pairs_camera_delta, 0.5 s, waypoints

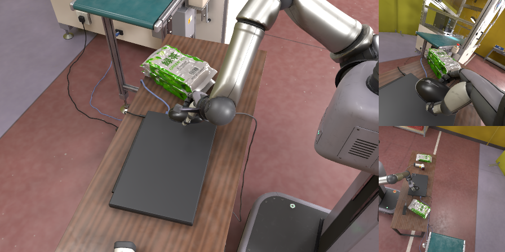R -7 -36 974, -44 47 77, 12 -82 57, 53, tips 14 7 104, 19 71 105, 6 74 105, -8 36 48. Camera 858, 0 -62 -79

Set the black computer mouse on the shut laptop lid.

position x=-40 y=+95 z=+0 rotation rx=-0.2 ry=-9.8 rz=-12.2 grip=-15 thumb thumb_x=+0 thumb_y=+9 thumb_z=-1 index index_x=-1 index_y=-4 index_z=+0 middle middle_x=+0 middle_y=-5 middle_z=+0 ring ring_x=+0 ring_y=+0 ring_z=+0
